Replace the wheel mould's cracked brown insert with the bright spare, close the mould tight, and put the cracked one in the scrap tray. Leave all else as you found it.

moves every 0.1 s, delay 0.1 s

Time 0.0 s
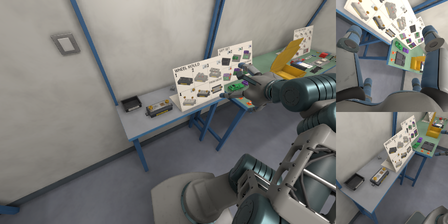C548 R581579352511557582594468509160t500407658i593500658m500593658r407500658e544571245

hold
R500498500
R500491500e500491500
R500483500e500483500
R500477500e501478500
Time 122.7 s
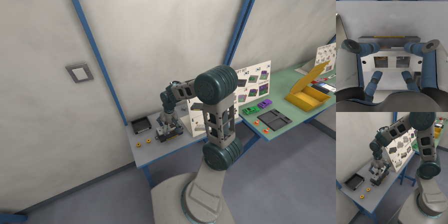C548 R502670367500600500406500533078t500451657i549500657m500548657r452500657e536557325

R468498460
R467498458
R466499458
R466499458
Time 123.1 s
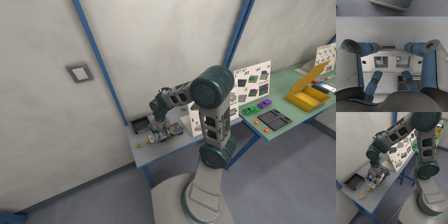C548 R488670350500600500406500533078t500452657i549500657m500548657r452500657e530555319

R469504461
R474511467
R483520477e477508500
R491527487e476512504
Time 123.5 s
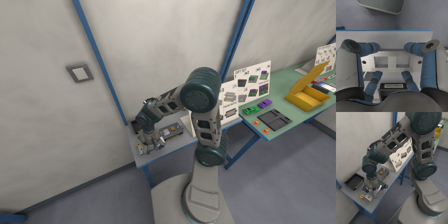C548 R476674335500600500406500533078t500452657i549500657m500548657r452500657e521556317

R497528495e479512506
R499523499e483510506
R500516500e488509505
R501510500
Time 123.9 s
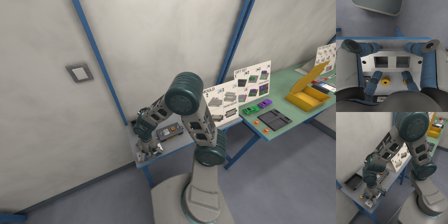C548 R475685332500600500405500533078t500452657i549500657m500548657r452500657e513561319

R501504501
R500500501
hold
hold
R500498500
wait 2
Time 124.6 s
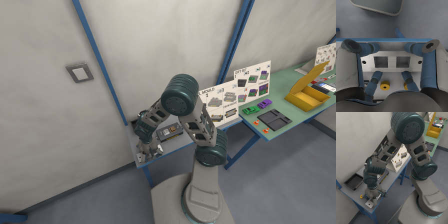C548 R474688333500600500405500533078t500451657i549500657m500548657r452500657e512562320

hold
R500500500t500513497i479500495m500479494r520500495
Rt500502500i496500500m500496500r503500500
Rt500498500i502500500m500502500r498500500
Rt500497500i504500500m500504500r496500500
Rt500497500
hold
Ri501500500m500501500r499500500
Rt500499500
R500498500
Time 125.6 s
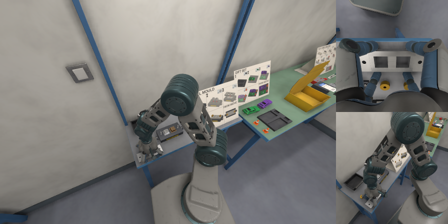C548 R474688333500600500405500533087t500447657i553500657m500553658r447500657e511562320

R500495500t500500499
R501488500t500500501m500501500r499500500
R501477500t500500501
R502468501i501500500
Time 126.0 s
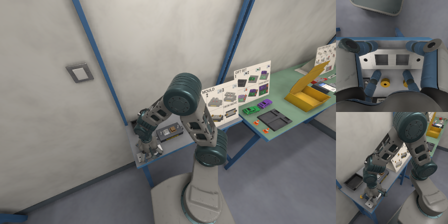C548 R475682333500600500405500533088t500446657i553500657m500553658r447500657e516559318

R504464504501500500500
R510467511503500500500
R521476521505500501500
R531485531507500501500
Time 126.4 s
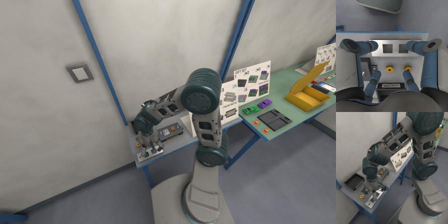C548 R479669338498600504405497532088t500446658i554500657m500554658r447500657e529554315

R539493539509501502500
R542498542511501502500t500499500
R543500543511500502500
R542500543511500502500
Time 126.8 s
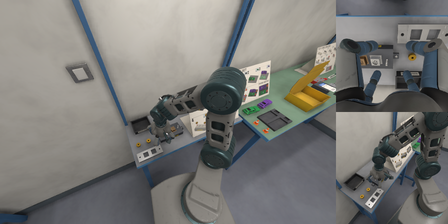C548 R496667355495598518406489532089t500446658i554500657m500554658r447500657e541553314

R539500540510500502500
R533500533509500501500e517502499
R523500523507500501500e513503499
R514500513
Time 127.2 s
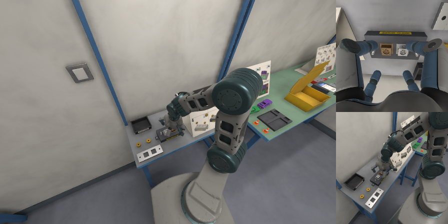C548 R509668370493595530406483530089t500446658i554500657m500554658r447500657e548554314

hold
R500500502
hold
hold
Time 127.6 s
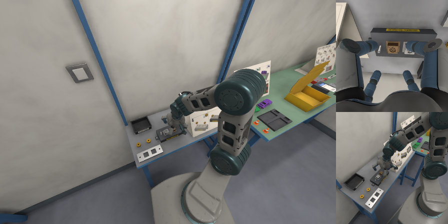C548 R511668371493595531406483530089t500446658i554500657m500554658r447500657e548554314

R500501501498500499500t500510500i491500500m500490500r510500500
R499504502493500498500t500512500i488500500m500488500r512500500
R498508505487500497500t500512500i488500500m500488500r512500500
R499512507482500496500t500511500i488500500m500488500r512500500
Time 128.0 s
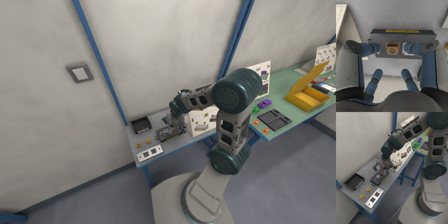C548 R511669372495598521406488531068t500456658i544500657m500544658r456500658e546555318

R499514507482500496500t500504499i495500499m500494499r505500499
R499515505486500497500t500511496i484500495m500484495r516500495
R499515502492500498500t500503499i496500499m500496499r504500499
R500514501t500510498i486500496m500486496r514500496
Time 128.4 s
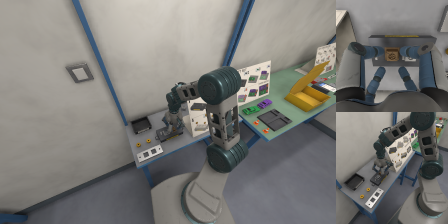C548 R510676373500600501405500533045t500467655i532500655m500531655r469500655e540560330

R500512500t500498502i504500502m500504502r496500502
R500509500t500504499i493500498m500493498r507500498
R500506500t500495502i507500503m500508503r492500503
R500504500r494500502
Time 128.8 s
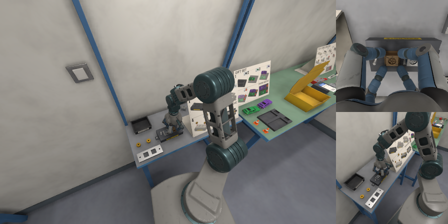C548 R510680374500600501405500533041t500468656i529500655m500529655r471500655e538562332

Ri507500503
hold
Ri501500500
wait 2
Rt500512500i488500500m500488500r511500500
hold
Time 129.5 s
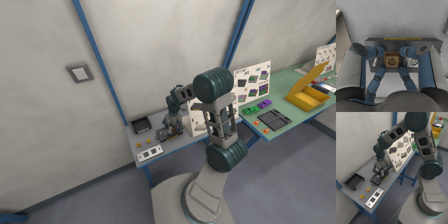C548 R510680374500600501405500533052t500465658i535500657m500535658r465500657e538562333

Rt500513500i488500500m500487500r512500500
Rt500502498i497500498m500497498r502500499
Rt500506495i490500494m500489494r508500495
Rt500511493i483500491m500482490r515500491
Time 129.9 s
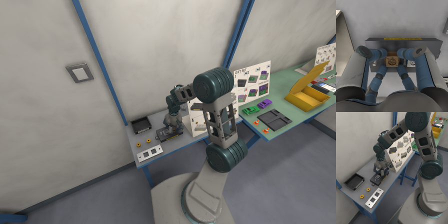C548 R510680374500600501405500533039t500472658i529500658m500529659r471500658e538562333

R500499500t500508496i488500494m500487494r511500495
R500496500i489500495
R500491500t500509497i487500494m500486494r512500495
R500485500t500510496i485500494m500484493r514500494
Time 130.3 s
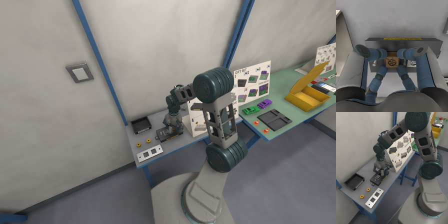C548 R510679374500600501405500533037t500472657i529500657m500528657r472500657e538561332

R500480500t500511496i483500493m500482492r516500493
R500478500
R494479501500500501500
R484484503502500502500
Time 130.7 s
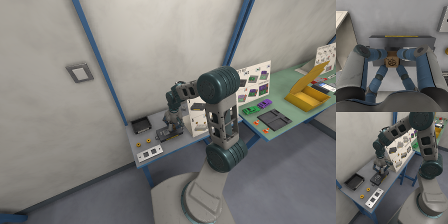C548 R510671374500600501405500533037t500472657i528500657m500528657r472500656e541558328

R470490506504500503500
R456495509507500504500
R446498511508500506500
R442499511509499507500
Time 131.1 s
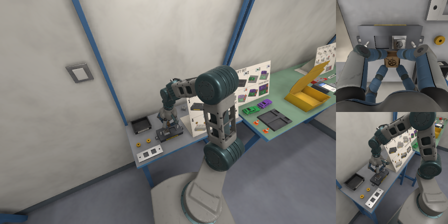C548 R495668377495600508406492532037t500472657i528500657m500528657r472500656e534559328

R441500511510499507500
R440500511510499507500
R441503511509499506500
R447509511509500506500e468515506
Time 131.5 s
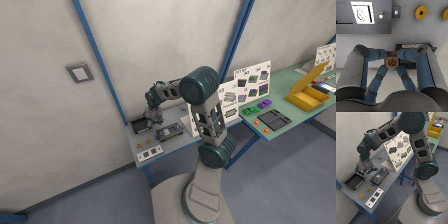C548 R470668381485597521407479529037t500472657i528500657m500528657r472500656e521562330

R457512508507500505500
R472510505505500504500
R484505503
R495502502502500501500
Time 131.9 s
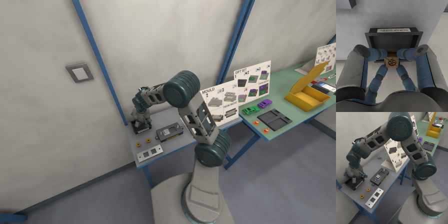C548 R454672385480594529408472527037t500472657i528500657m500528657r472500656e512566332

R499500501
hold
hold
R500501500497500498500
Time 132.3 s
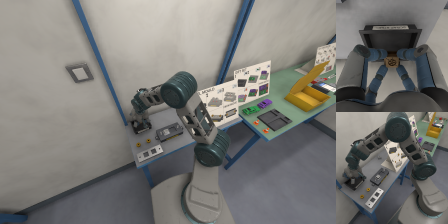C548 R453673385479593530408471527037t500472657i528500657m500528657r472500656e511566332

R500503500494500496500
R499508502489499492500
R499512503484499489500
R498513503483500489500
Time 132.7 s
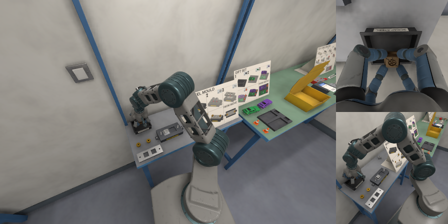C548 R453675385487597518406482529037t500472657i528500657m500528657r472500656e506571338

R499514502486500490500
R500514500491500494500
R500514500495500497500
R501511500
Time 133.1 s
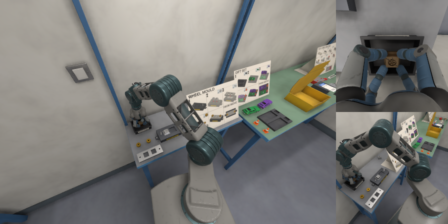C548 R453681385499600501405499531037t500472657i528500657m500528657r472500656e499578345

R500508500m501482492r515500494
R500505500
R500503500m501482492
Rm501482492
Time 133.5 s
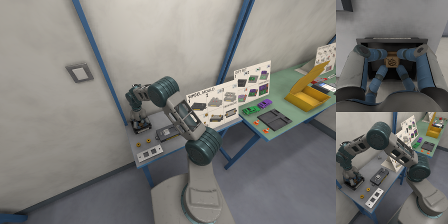C548 R453685385500600500405500531037t500472657i528500657m500528657r472500656e498580345

R501500500m501482492
Rm501482492
Rm501482492
Rm501482492
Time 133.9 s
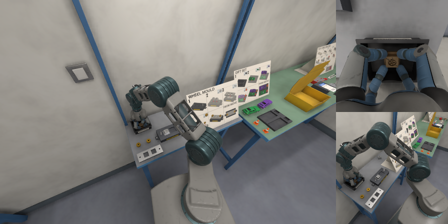C548 R453685385500600500405500531037t500472657i528500657m500528657r472500656e498580345

R500500500t500505498i491500497m501491496r508500497
Rt500499500i499500500m500499500r499500500
Rt500498500i502500500m500502500r498500500
Rt500496500i504500500m500504500r496500500
R500500500t500496500i504500500m500505500r496500500
